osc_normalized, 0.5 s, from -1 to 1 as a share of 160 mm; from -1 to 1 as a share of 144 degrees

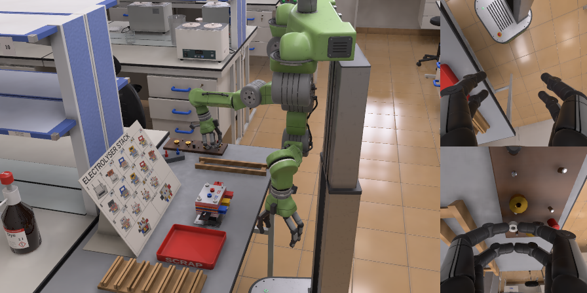R 381 -397 33, -28 7 -96, -24 -97 0, 11, tips 18 -13 130, 18 13 130, -18 8 128, -18 -7 128. L 114 346 131, 0 0 -100, -83 56 0, 93, tips 18 54 147, 18 -54 147, -18 -55 146, -18 55 147. Base. Camera 180 1517 1076, 8 -88 -48, -100 -8 -4

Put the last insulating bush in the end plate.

[-0.064, 0.258, 0.234, -0.001, 0.051, 0.191, 1.00, 0.000, 0.010, -0.004, 0.000, -0.015, -0.007, 0.000, -0.013, -0.011, 0.000, 0.021, -0.009, 0.000, 0.000, 0.000, 0.000, 0.000, 0.000, -0.47, 0.000, 0.000, 0.000, 0.000, 0.000, 0.000, 0.000, 0.000, 0.000, 0.000, 0.000, 0.000, 0.000, 0.000, 0.000]
